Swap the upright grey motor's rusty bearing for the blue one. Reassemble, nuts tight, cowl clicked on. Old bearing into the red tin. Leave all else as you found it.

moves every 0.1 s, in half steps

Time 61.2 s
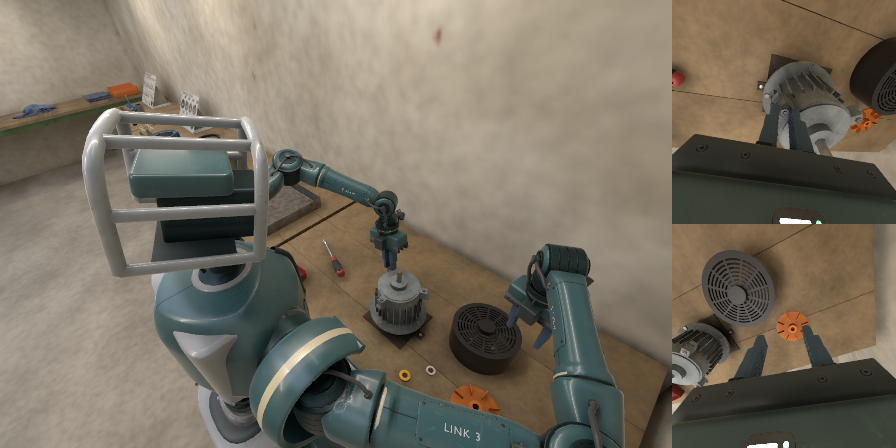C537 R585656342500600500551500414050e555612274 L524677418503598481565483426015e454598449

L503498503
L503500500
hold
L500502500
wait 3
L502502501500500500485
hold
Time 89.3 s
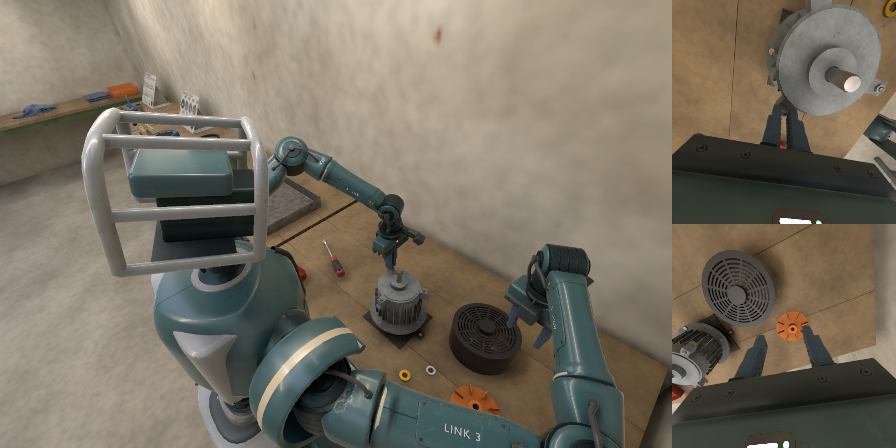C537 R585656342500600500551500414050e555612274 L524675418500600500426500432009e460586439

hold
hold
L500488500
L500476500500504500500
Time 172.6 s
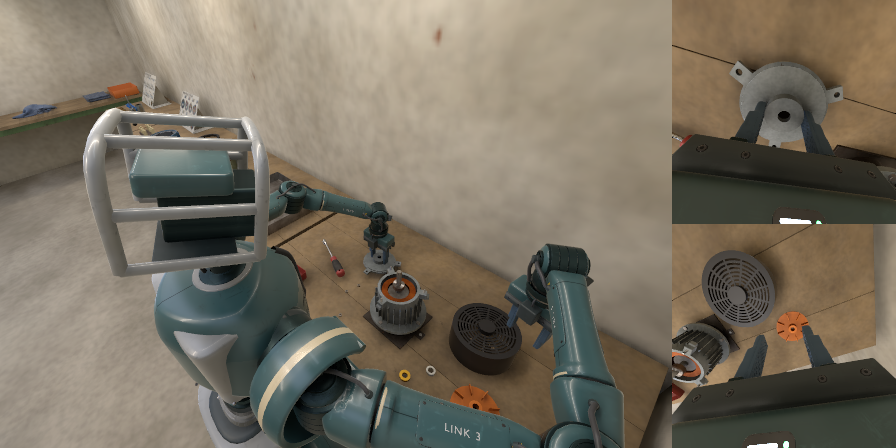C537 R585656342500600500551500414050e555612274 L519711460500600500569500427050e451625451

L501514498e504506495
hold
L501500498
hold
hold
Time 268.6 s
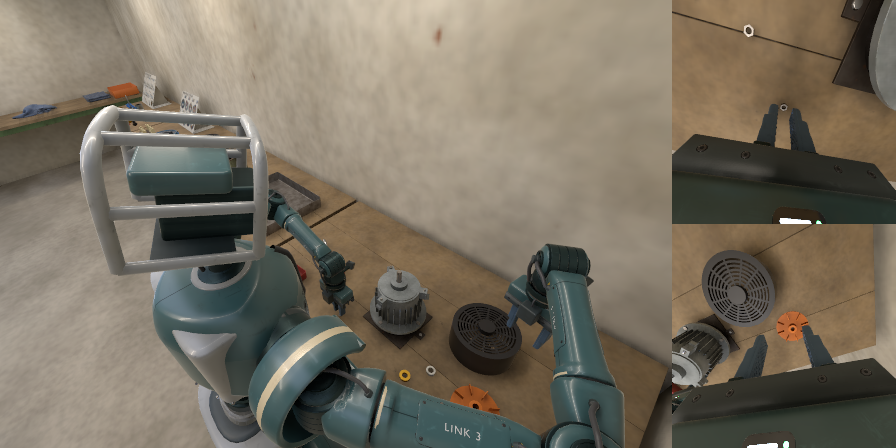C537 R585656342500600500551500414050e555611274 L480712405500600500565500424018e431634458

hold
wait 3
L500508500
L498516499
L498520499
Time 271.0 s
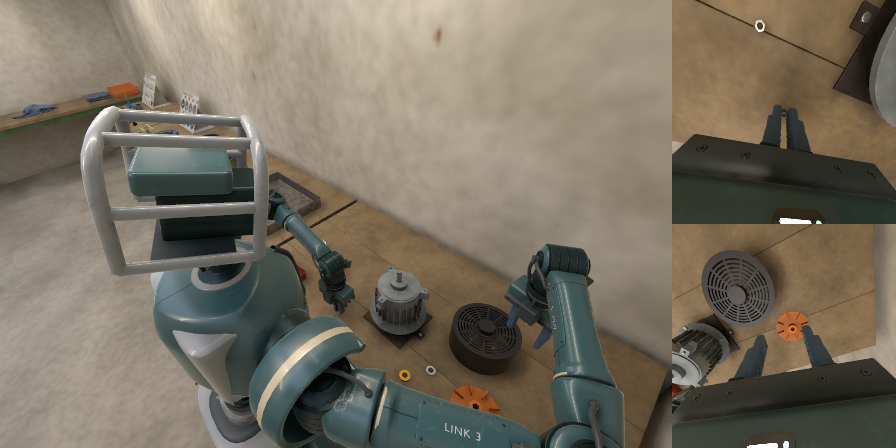C537 R585656342500600500551500414050e555611274 L480710404500600500578499438009e431634458

L503444497499424502500
L507442498499416502500
L510442495500408500500
L512442495500402500500
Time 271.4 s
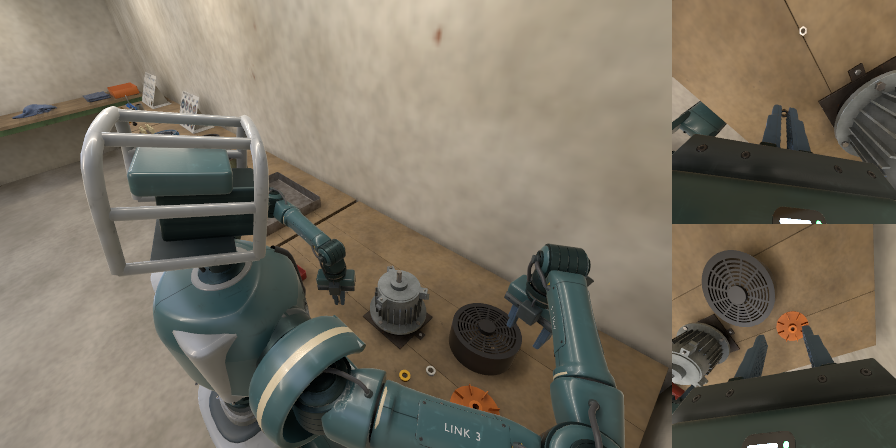C537 R585656342500600500551500414050e555611274 L482699404500600500599500486009e431633458

L515442492499398502500
L518444491497394500500
L522446490497390500500
L524446487500386500500
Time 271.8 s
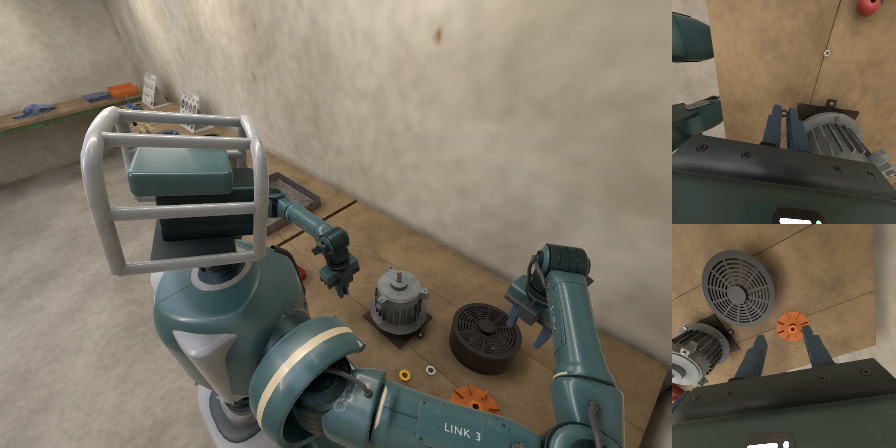C537 R585656342500600500551500414050e555611274 L486686402500600499575500566009e434633457

L529448485499384502500
L531452485499384502500
L535456483499384502500
L538458480500384500500e546474486
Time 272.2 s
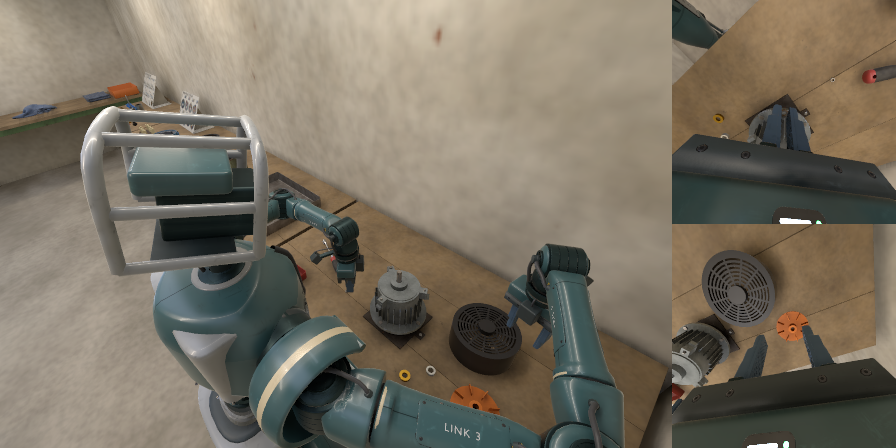C537 R585656342500600500551500414050e555611274 L493676398500600500502500600009e442633454

L541460479500384500500e547464485
L543466476500388500500e548458483
L548472475497392500500e546464479
L550478474498394499500e545476475
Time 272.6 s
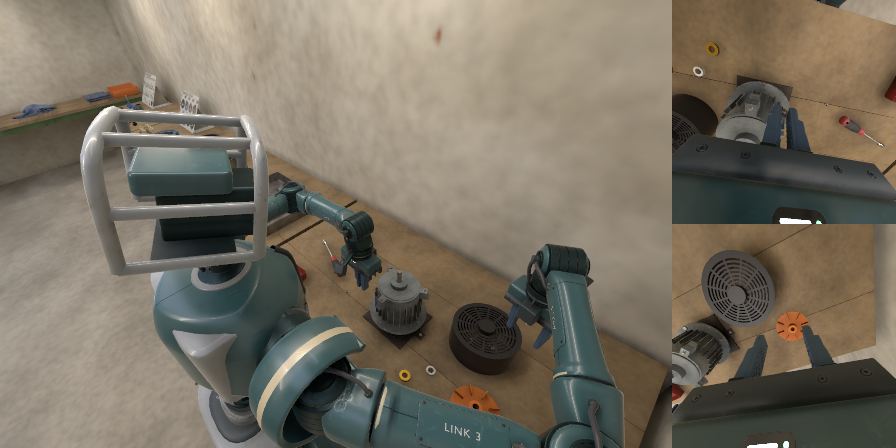C537 R585656342500600500551500414050e555611274 L502669393500600500430500571009e452625450

L550484474498398499500e544488469
L546494476500404500500
L542504481499410502500
L530514486498418499500
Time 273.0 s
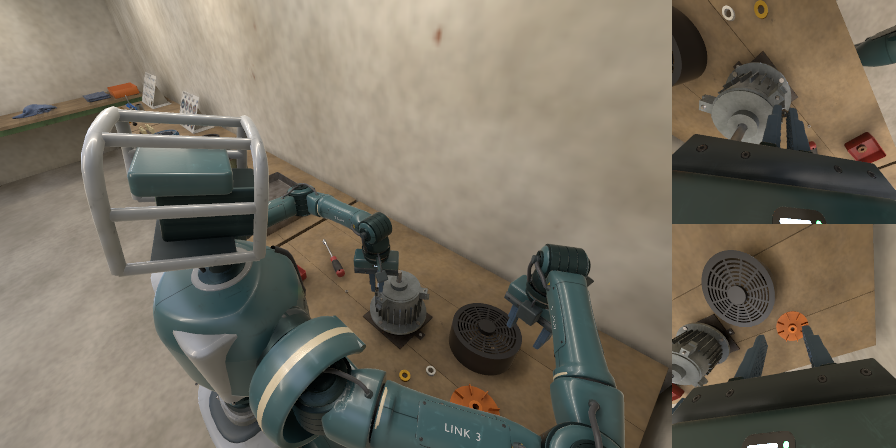C537 R585656342500600500551500414050e555612274 L512668389499600500401499512009e460624444

L519520490498426499500
L510524495500446500500
L504526498500472500500
L500524500
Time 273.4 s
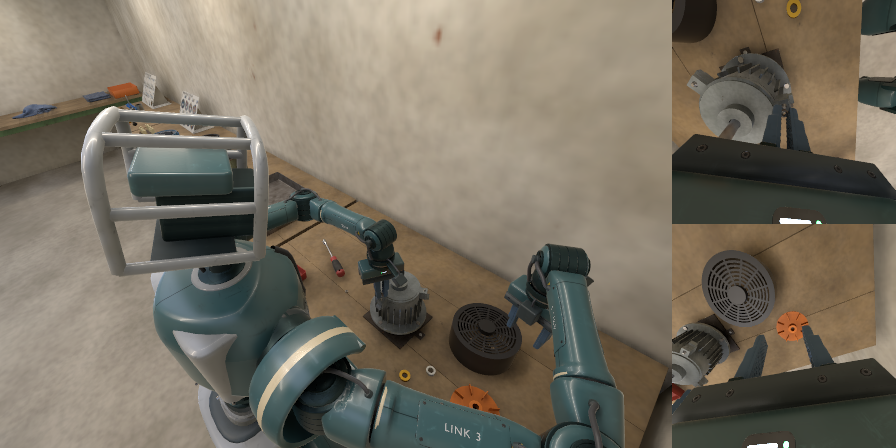C537 R585656342500600500551500414050e555611274 L513673388500600500402500480009e462627441

L500516500
L500508500
hold
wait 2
L500502500
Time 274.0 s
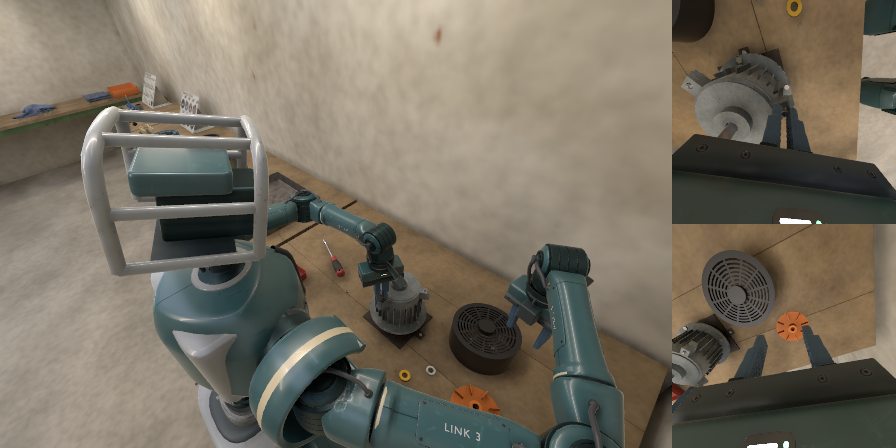C537 R585656342500600500551500414050e555612274 L513675388500600500402500480009e461628441

L502508501
L502512501
L500512500
L502508501
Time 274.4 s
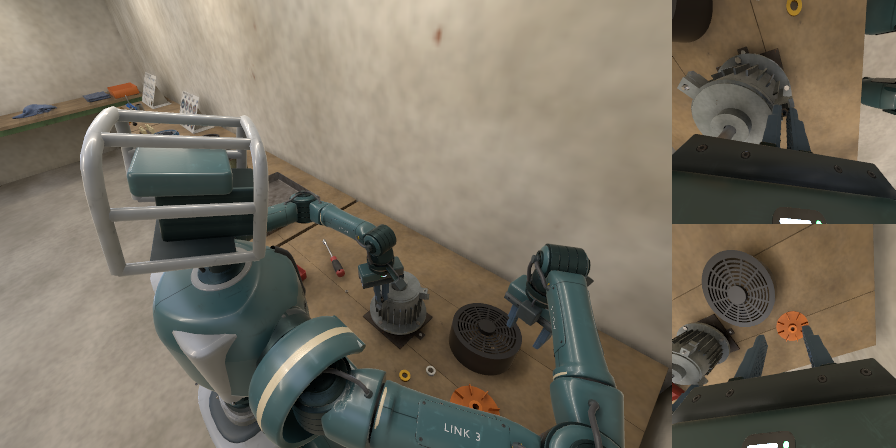C537 R585656342500600500551500414050e555611274 L513677388500600500402500480009e461629441

L500500500
hold
hold
hold
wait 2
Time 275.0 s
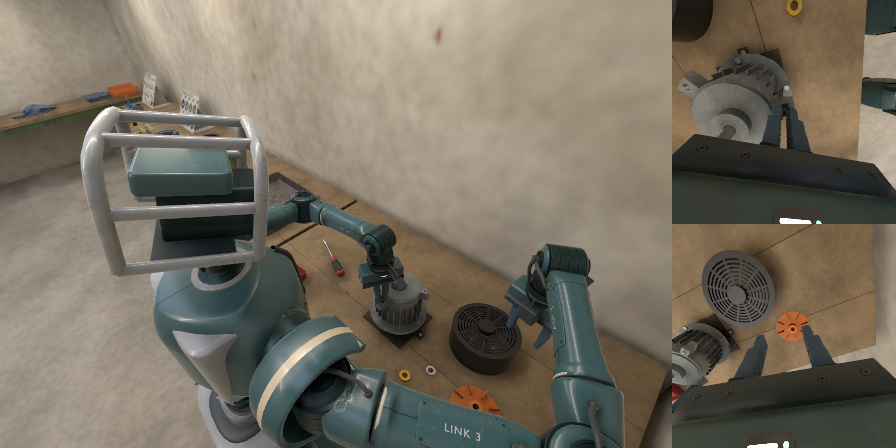C537 R585656342500600500551500414050e555612274 L513677388500600500402500480009e461629441

L500502503500518500500
L499502502500542500500
L499504502502576501500
L498504499503606500500
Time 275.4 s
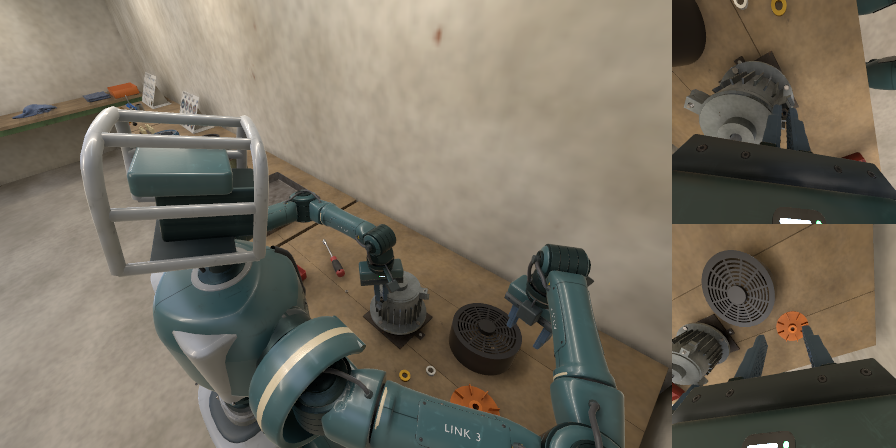C537 R585656342500600500551500414050e555611274 L513677388500600500400500509009e461628442

L501504498503622500500
L501504498502626501500
L502504501502626501500
L500504503500626500500
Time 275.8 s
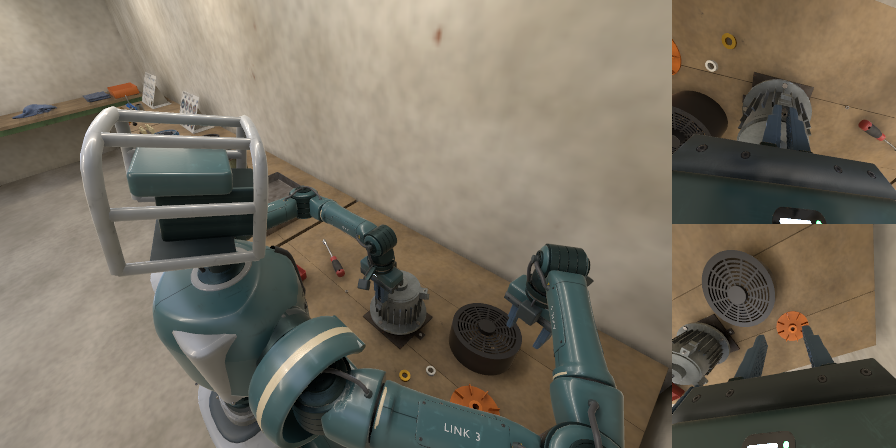C537 R585656342500600500551500414050e555612274 L513677388500600500443499582009e462624442

L500504503501626498500
L499504502501624498500
L499504502503624500500
L499504502503626500500
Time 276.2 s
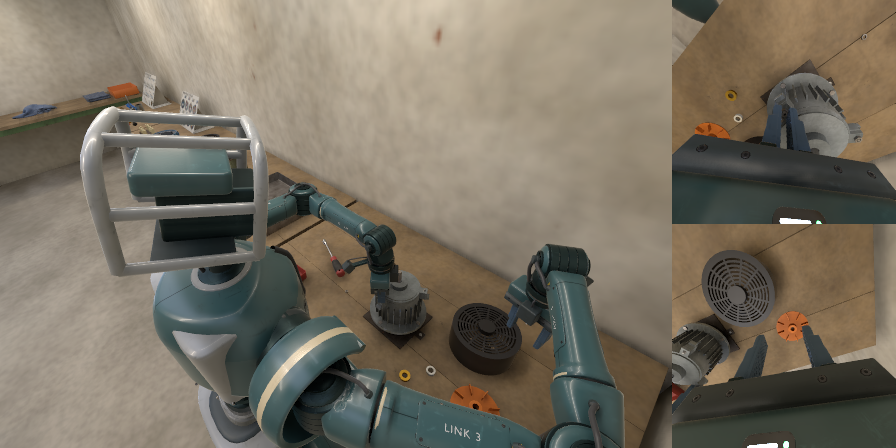C537 R585656342500600500551500414050e555612274 L514677388500600500528500596009e462622443

L499504502503626500500
L499504502502626501500
L500504503502626501500
L500504503503626500500
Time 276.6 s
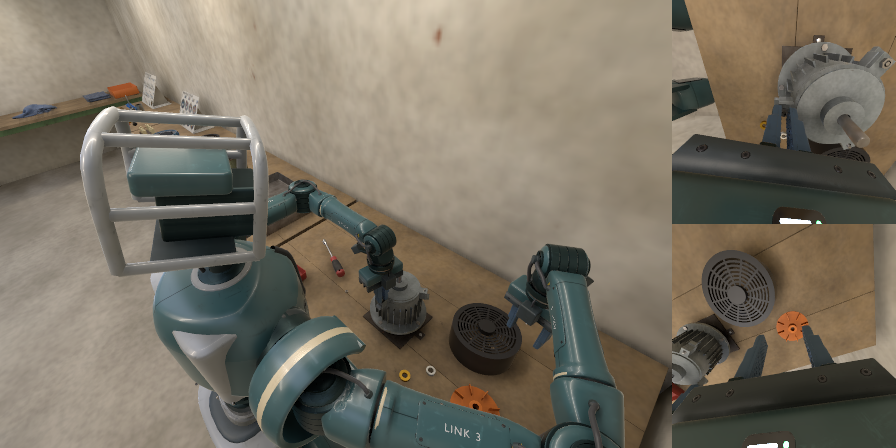C537 R585656342500600500551500414050e555612274 L513677387500600500593500538009e462620443

L500504503503624500500
L500504503503624500500
L500502503503626500500
L500498503503618500500
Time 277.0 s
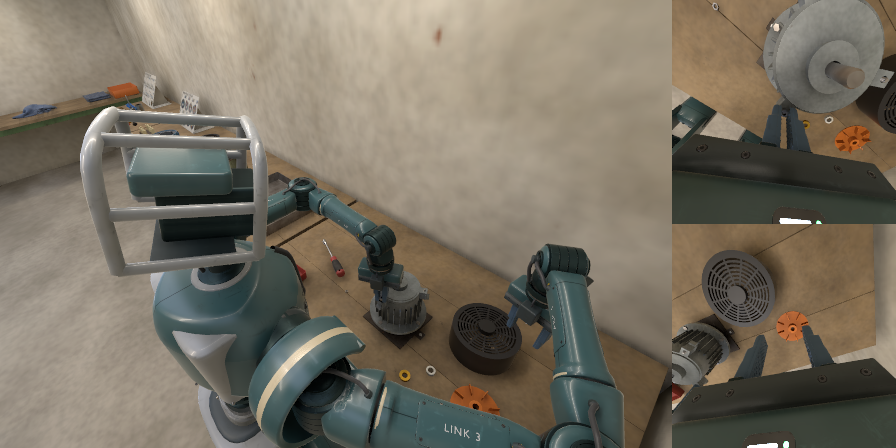C537 R585656342500600500551500414050e555612274 L513677388500600500587500451009e462618443

L500494503501576498500
L500492503500530500500
hold
hold
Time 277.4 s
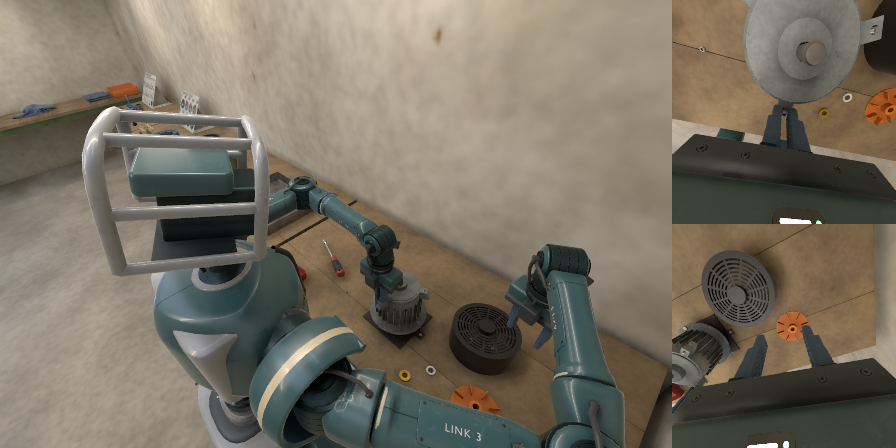C537 R585656342500600500551500414050e555612274 L513677388500600499566500425009e462617443

L500500500500500500500
hold
hold
hold
L500496503501464498511
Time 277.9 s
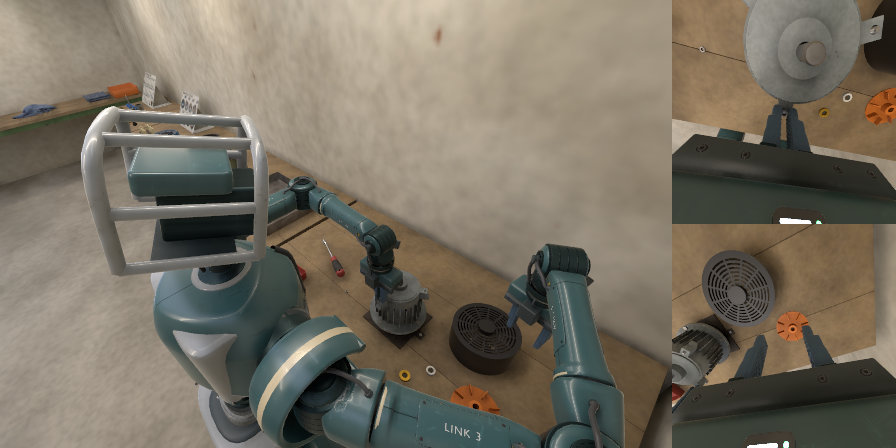C537 R585656342500600500551500414050e555611274 L513677388500600499566500425009e462617443

L500492503501426498500
L500492503500400497500
L500498500501388496500
L500502500501382493500
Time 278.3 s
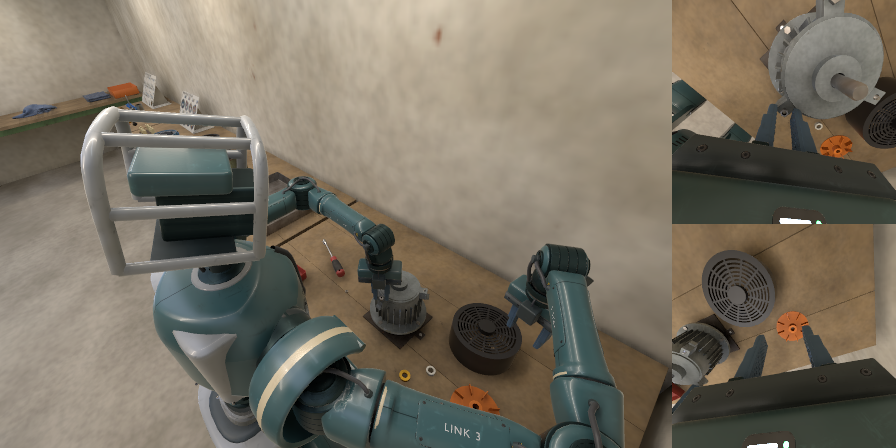C537 R585656342500600500551500414050e555612274 L513676388502600501598499480020e462617443

L500502500501380490500
L500502500498380490500
L500502500498380490500
L500502500496380489500
